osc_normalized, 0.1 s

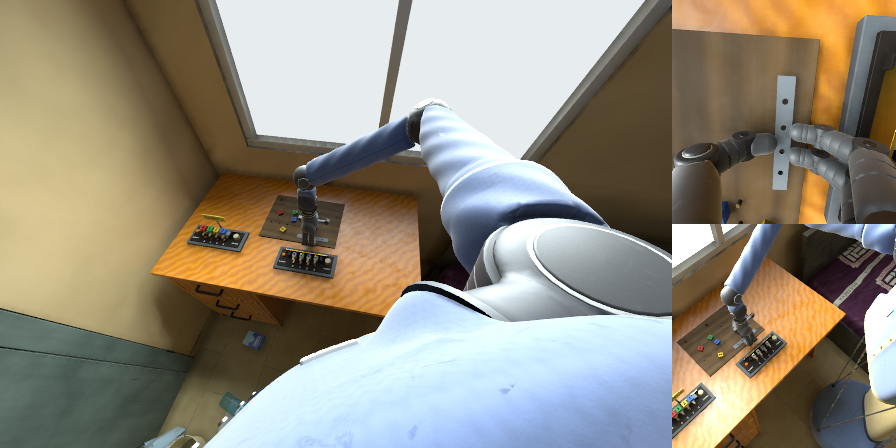R 691 -239 768, 0 1 -100, -76 66 1, 13, tips 0 -19 159, 15 16 160, -15 16 160. Base. Head -30 53. Camera 122 -44 1666, 52 -30 -80, -50 -87 0

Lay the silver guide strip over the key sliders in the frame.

[-0.005, 0.003, 0.044, 0.000, 0.000, 0.000, 1.00, 0.000, 0.000, 0.000, 0.000, 0.000, 0.000, 0.000, 0.000, 0.000, 0.000, 0.000, 0.000, 0.000, 0.000]
